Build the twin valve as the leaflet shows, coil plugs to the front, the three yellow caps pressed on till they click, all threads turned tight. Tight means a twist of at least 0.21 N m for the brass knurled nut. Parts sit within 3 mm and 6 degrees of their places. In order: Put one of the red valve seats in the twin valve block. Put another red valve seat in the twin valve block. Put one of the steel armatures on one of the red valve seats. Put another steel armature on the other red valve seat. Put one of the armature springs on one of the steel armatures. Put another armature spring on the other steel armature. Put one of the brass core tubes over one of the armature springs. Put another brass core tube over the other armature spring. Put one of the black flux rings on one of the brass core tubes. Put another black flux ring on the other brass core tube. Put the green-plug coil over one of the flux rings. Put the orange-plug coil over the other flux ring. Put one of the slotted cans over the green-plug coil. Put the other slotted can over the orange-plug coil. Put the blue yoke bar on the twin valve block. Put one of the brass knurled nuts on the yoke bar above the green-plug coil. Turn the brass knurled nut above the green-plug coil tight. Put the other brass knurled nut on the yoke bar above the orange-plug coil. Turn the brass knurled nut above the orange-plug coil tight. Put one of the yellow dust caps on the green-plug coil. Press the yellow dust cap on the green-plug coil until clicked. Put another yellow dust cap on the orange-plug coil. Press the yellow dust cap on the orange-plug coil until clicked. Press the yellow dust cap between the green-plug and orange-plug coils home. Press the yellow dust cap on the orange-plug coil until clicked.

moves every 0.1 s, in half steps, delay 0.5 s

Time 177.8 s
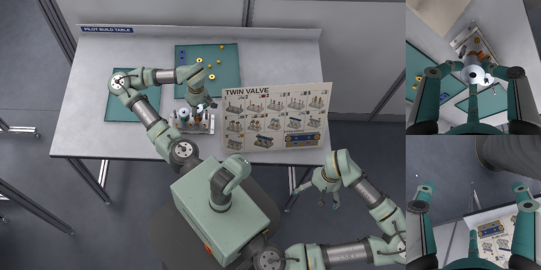C563 R594814353500600500438500578142t500418647i571541647m429541647e633770297 L487830446500600500482500402040t500527646i525485646m476485646e419787445

L499514498
hold
hold
hold
hold
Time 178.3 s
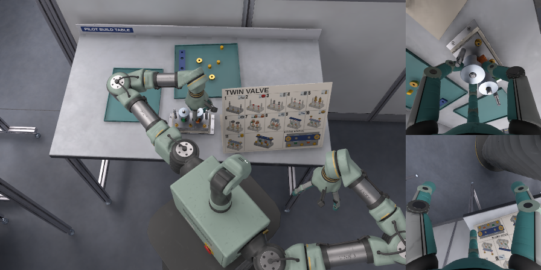C563 R594814353500600500438500578142t500418647i571541647m429541647e633770297 L487838446500600500482500402040t500527646i525485646m476485646e417787444

hold
Lt500493498i490505497m509504497
Lt500499500i499500500m501500500
Lt500502500i501499500m499499500
Lt500503500i502499500m498499500
Lt500504500i503498500m497498500
Lt500504500m497498500
hold
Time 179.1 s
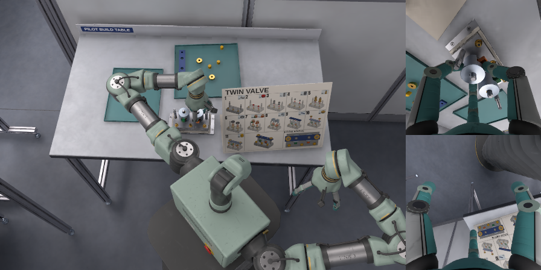C563 R594814353500600500438500578142t500418647i571541647m429541647e633769297 L487839446500600500482500402041t500528646i525485647m476485646e417787443

Lt500503500
hold
Li501500500m499500500
hold
Lm498500500
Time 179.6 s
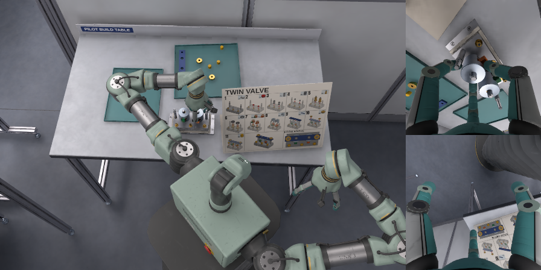C563 R594814354500600500438500578142t500418647i571541647m429541647e633769297 L487839446500600500482500402048t500531646i528483647m473483646e417787443

L499490498
L499478498
L499458498
L500436496
L500424496
L500424496
L499440496
hold
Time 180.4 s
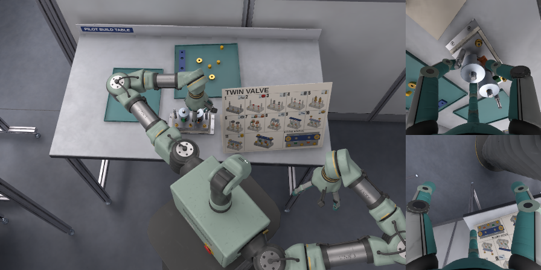C563 R594814353500600500438500578142t500418647i571541647m429541647e633769297 L487838446500600500482500402053t500534646i530482647m470483646e417787443

L499480498
hold
hold
hold
L500498496
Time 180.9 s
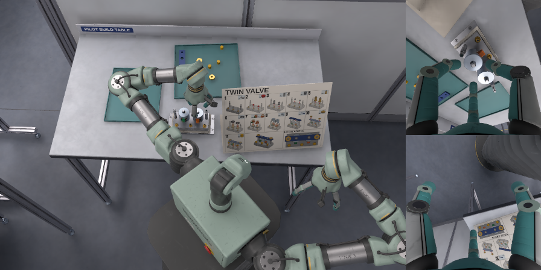C563 R594814353500600500438500578142t500418647i571541647m429541647e633769297 L487825446500600500482500402053t500534646i530482647m470482646e420787446

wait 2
Lt500503501i503499500m498499501
Lt500514504i512493503m488493504
Lt500527504i527485503m474485503
Lt500538501i531482501m466480500
Lt500532497i529483496m471483496
Li518490496
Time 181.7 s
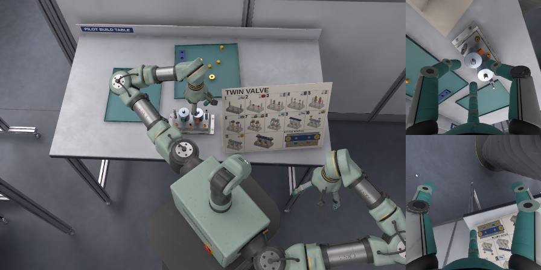C563 R594814353500600500438500578142t500418647i571541647m429541647e633769297 L487824446500600500482500402053t500534646i530482647m470482646e420787446

Lt500510497
hold
hold
Lt500499500m499500500
L496492495t500488500i493504500m508505500
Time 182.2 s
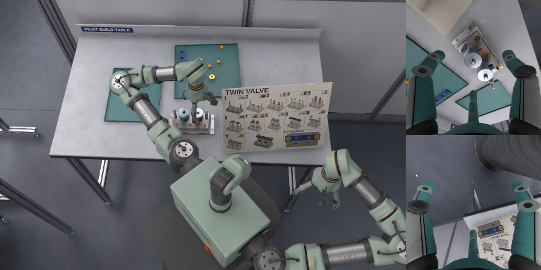C563 R594814353500600500438500578142t500418647i571541647m429541647e633769297 L487824446500600500482500402129t500573650i562464649m437463649e420787446

L489482494500496500500t500487500i490506500m511507500
L470482495500482500500t500489500i490505500m510506500e480504487
L444490499500462500500t500493500i491505500m510505500e454506460
L425502511500438500500t500494500i491505500m510506500e436508442
L415512530500418500500t500495500i491505500m510506500e429506431
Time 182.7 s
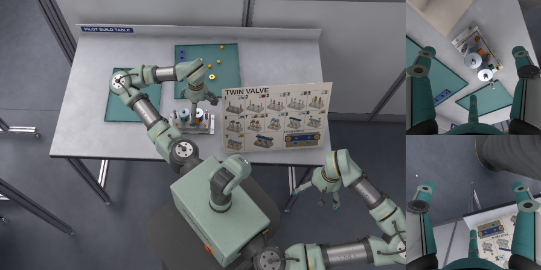C563 R594814353500600500438500578142t500418647i571541647m429541647e633769297 L487824446500600500482500402142t500583647i571459647m429459646e420787446

L419518552500404500500t500494500i491505500m510506500e441506440
L429520576502398499500t500493500i491505500m510506500e461506455
L442520597501396502500t500492500i491506500m510506500e481508480
L452518616503396501500t500492500i491506500m510506497
L462518630501398502500t500492499i490506496m511506492
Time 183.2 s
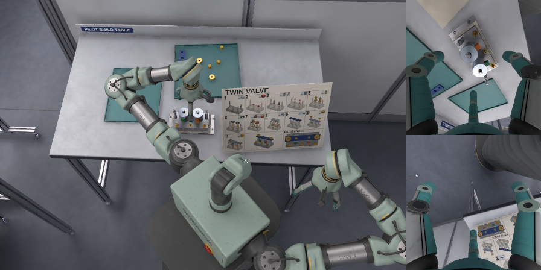C563 R594814353500600500438500578142t500418647i571541647m429541647e633769297 L479823447500600500501500400110t500565647i555468647m447469647e412787438

L470516639503404501500t500492500i490506492m511506489
L478516645503412501500t500492500i490506488m510506489
L484514649503422501500t500488494i490506489m503502494
L491516648503430501500t500488490i496502494m503502496
L495516649503438501500t500488488i496502497m502501499
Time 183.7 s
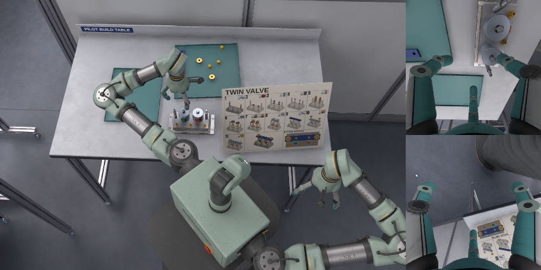C563 R594814353500600500438500578142t500418647i571541647m429541647e633770297 L467827463500600499562499422081t500554647i541476647m462478645e407788433

L501522646503444501500t500490493i499500499m501500499
L503526647503450501500t500495501i495503497m505503498
L507534640502456499500t500502501i499500500m501500500
L508542628502462499500t500501497
L508550607503472501500t500498496i501499501
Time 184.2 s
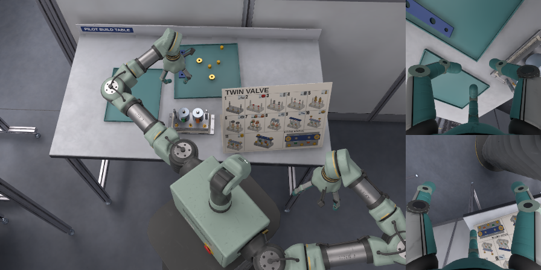C563 R594814353500600500438500578142t500418647i571541647m429541647e633770297 L463830490500600499594500465050t500537639i527484633m473485633e417788443

L508556579503482501500t500499499i497502499m502501499
L505556550503490501500t500496499i493505497m507504497
L503548525t500501500i499501500m501501500
L502534510t500499499i503498501m497499501
L503518501
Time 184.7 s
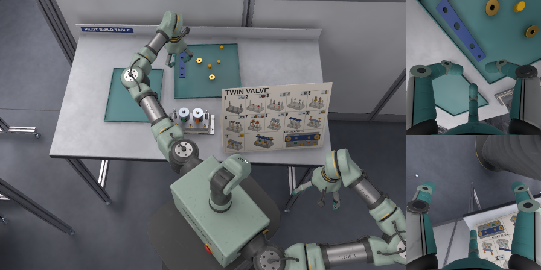C563 R594814354500600500438500578142t500418647i571541647m429541647e633770297 L464836515500600499600500494044t500532636i525485632m476486632e431789454

Lm497498501
hold
hold
hold
hold
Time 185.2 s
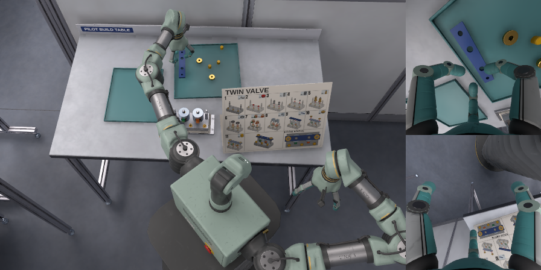C563 R594814353500600500438500578142t500418647i571541647m429541647e633770297 L464846526500600500600500503039t500530633i523487632m478487632e442792459

L501502493t500504503i507496506m493496506
L503508492t500510510i513493514m487493514
L506514489t500515513
L506516489i507496508m493496508
L508516488
L506516489
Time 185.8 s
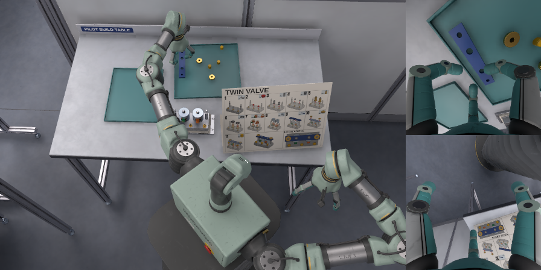C563 R594814353500600500438500578142t500418647i571541647m429541647e633770297 L465847526500600500600500503045t500530633i527485634m473485634e442793459

L507510491
hold
hold
hold
hold
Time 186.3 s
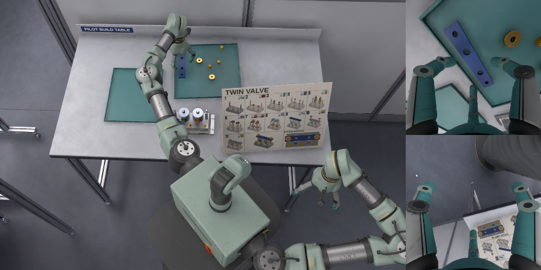C563 R594814353500600500438500578142t500418647i571541647m429541647e633770297 L466851525500600500600500503073t500545647i539478647m461478647e441794458

L499502496
L499508496
L499514496500498500500
L499514496
L499510496
L499506496
L501502497
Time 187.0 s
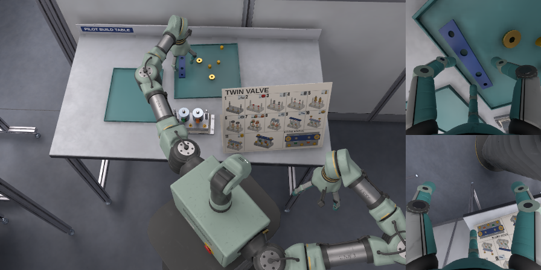C563 R594814353500600500438500578142t500418647i571541647m429541647e633770297 L466852524500600500600500503074t500545646i539478647m461478647e440794458

hold
L505498496
L507498497
L512496497
L514496497
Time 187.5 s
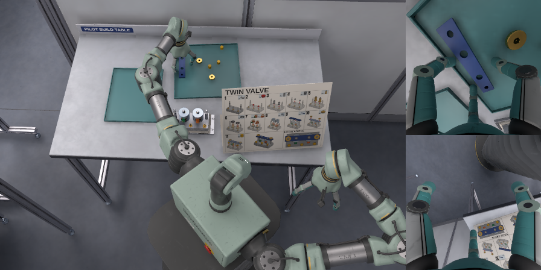C563 R594814353500600500438500578142t500418647i571541647m429541647e633770297 L466854524500600500600500503074t500545646i539478647m461478647e440795458

L516496498m500500499
L516496496
L514496497i500500499
L512496497e514496507
Li500501499
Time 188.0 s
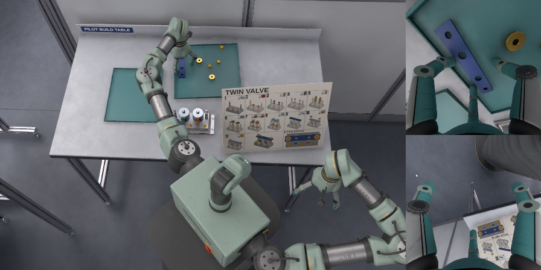C563 R594814353500600500438500578142t500418647i571541647m429541647e633770297 L467855524500600500600500503074t500545646i539478647m461478647e441795458

hold
L499496496
L492496497i501501500
L490496496i501502500
L488494496i500501500
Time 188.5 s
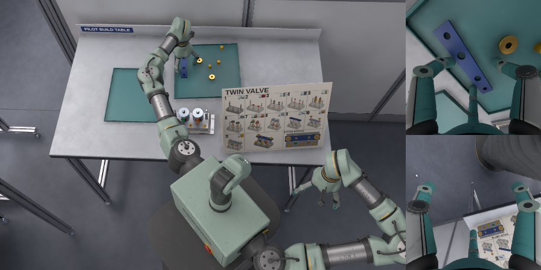C563 R594814353500600500438500578142t500418647i571541647m429541647e633770297 L470855524500600500600500503074t500545646i539477646m461477646e442795459

hold
hold
L497496497
Li500499500
hold
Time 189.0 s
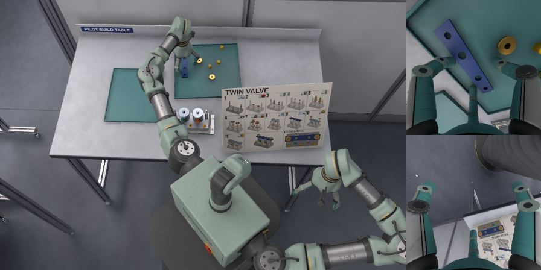C563 R594814353500600500438500578142t500418647i571541647m429541647e634770297 L469855524500600500600500503074t500545646i539478646m461477646e442794459

hold
Lt500493494i491505490m508505490
Lt500489490i490506488m510506488
Lt500490492i497502499m503502499
Lt500494497i495503499m505503499
Lt500501499i498501496m502501496
Lt500501498i498501494m502501494
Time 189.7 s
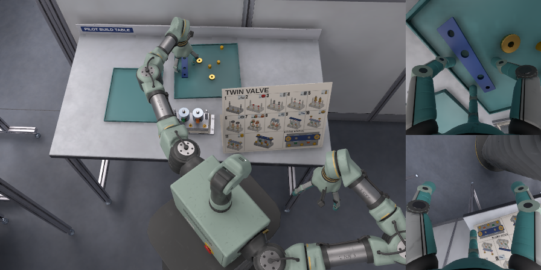C563 R594814353500600500438500578142t500418647i571541647m429541647e634770297 L469855524500600500600500503074t500545646i539478646m461477646e442794459

Lt500500496
Lt500498500i498501500m502501500
Lt500501501i500500499m500500499
Lt500499501i498501499m502501499
L497502499t500500499i501499500m499499500
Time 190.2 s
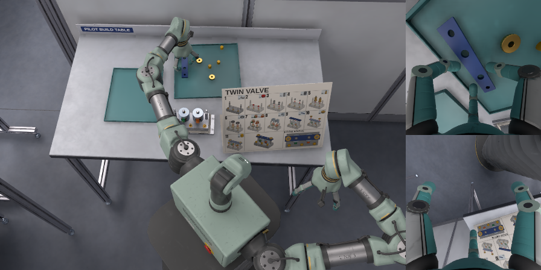C563 R594814353500600500438500578142t500418647i571541647m429541647e634770297 L468855524500600500600500503049t500534637i528484636m472484636e442794459

L494512502t500499498
L493522505500498500500
L494526502m499500500
L498520501
L499512498
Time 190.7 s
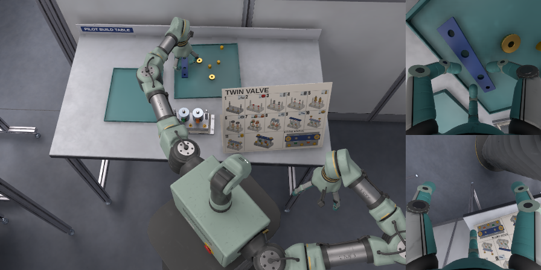C563 R594814353500600500438500578142t500418647i571541647m429541647e634770297 L468855524500600500600500503049t500534636i527484634m473484634e442794459

hold
hold
hold
Li501500500
hold
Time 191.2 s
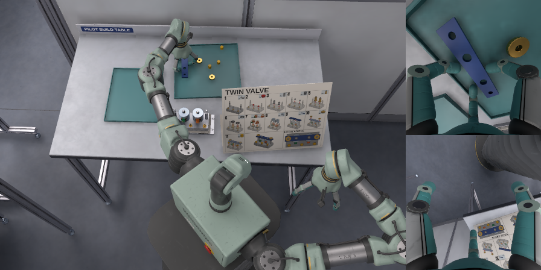C563 R594814353500600500438500578142t500418647i571541647m429541647e634769297 L468859525500600500600500504050t500533634i528483634m471483634e443796459

Lt500495499i496503499m504503499
hold
Lm504502499
Lt500503501i495503500m505503500
Li499500500
Lm505503500
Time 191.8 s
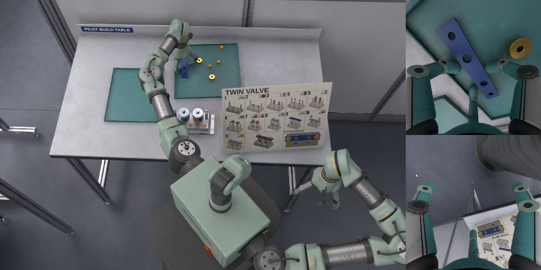C563 R594814353500600500438500578142t500418647i571541647m429541647e634769297 L468859525500600500600500504049t500532634i528484634m472484634e443796459

Lm505503500
Lm505503500
Lt500497498i494504497m504503497
Lt500492497i489507494m508506494
Lt500488495i485509491m512508491
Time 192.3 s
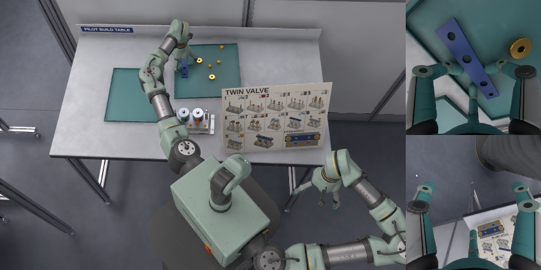C563 R594814353500600500438500578142t500418647i571541647m429541647e633769297 L467859525500600500600500504040t500531633i523486633m477487633e443796459

Li490507494m510508493
L499490496t500488495i494507497m507509495
L499474496t500489495i497508498m504509496
L498452484500504500500i498508498m503510496
L498426464502512499500
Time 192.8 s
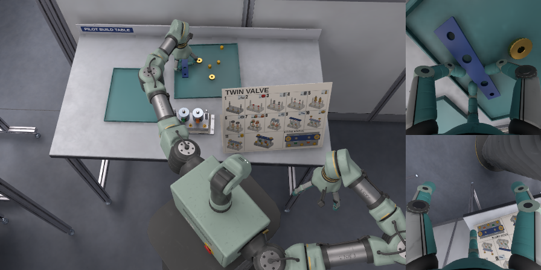C563 R594814353500600500438500578142t500418647i571541647m429541647e633770297 L468859525500600500600500504030t500530632i516488629m485489630e443796459

L499410434502524499500
L498404399502538499500t500488494i499509496m502511495
L501412373502552499500
L499426354502564499500
L502438344503576501500i500509497m501512496
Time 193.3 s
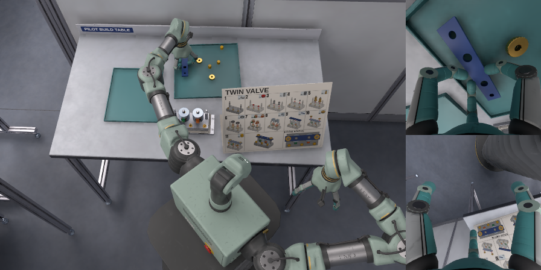C563 R594814354500600500438500578142t500418647i571541647m429541647e634770297 L468855524500600500600500503027t500530633i513489630m488489630e441794458

R499498498 L504448339501584502500
L511452338503594501500e428486438
L514454337501602502500e442490446
L520454341503608503500t500488493i501509497m500512496
L524452346501612504500
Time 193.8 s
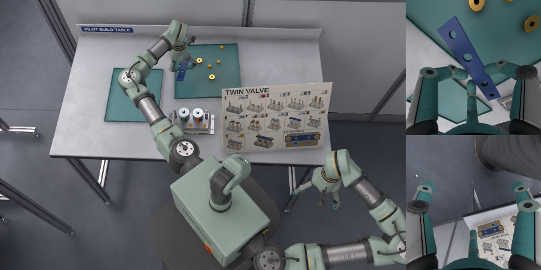C563 R594814353500600500438500578142t500418647i571541647m429541647e634770297 L468840503500600502596500471027t500530633i513489630m488489630e422789448

L528452355504612505500
L534452364502608506500i502510497m499512496
L538456379501596504500
L540462396500582504500
L536478423499560503500e523504525
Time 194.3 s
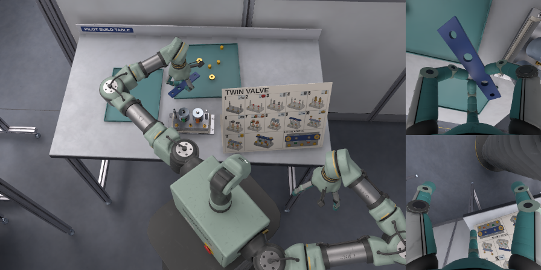C563 R594814353500600500438500578142t500418647i571541647m429541647e633769297 L470832474500600505560504420027t500531632i513489630m487490630e410786437

L524500452e516510519
L512512476500518500500
hold
hold
L500498496
